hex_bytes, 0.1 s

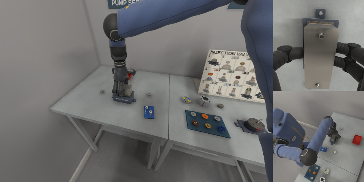R -86 408 478, 0 100 0, -26 0 -97, 48, tips 0 -36 159, 15 35 160, -15 35 160. Base. Head 3 40. Camera 478, 0 65 76, 100 0 0

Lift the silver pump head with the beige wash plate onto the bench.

7FE7FD80A800800800ADE800800800800800800800800800800800800800800
